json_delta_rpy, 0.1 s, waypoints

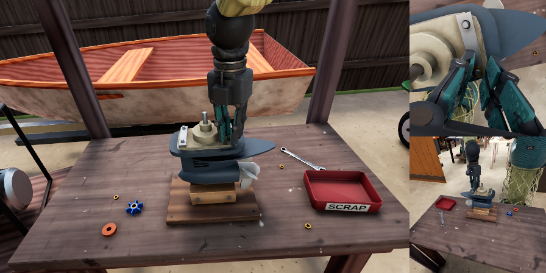R 682 -281 256, 0 0 -100, -30 -95 0, 19. Base. Camera 236 -331 553, 80 20 -56, 20 -98 -7

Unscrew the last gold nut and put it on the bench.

{"arm": {"position": {"x": 0.2, "y": -0.4, "z": -2.3}, "rotation": {"roll": -0.1, "pitch": 0.1, "yaw": -0.4}, "grip": 0.09}, "base": {"forward": -0.1, "left": 0.0, "turn_left": 0.0}}
